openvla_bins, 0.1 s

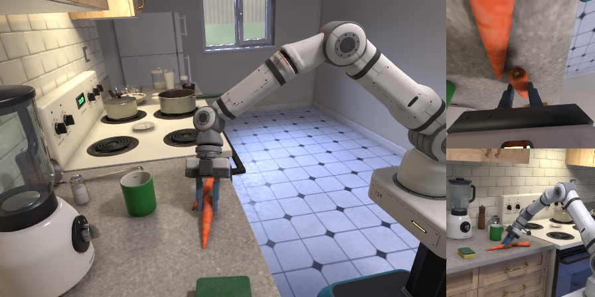R -40 147 708, -1 98 -19, 99 -1 -11, 28. Camera 452, -5 -91 -42

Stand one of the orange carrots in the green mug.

125 116 123 131 116 135 0
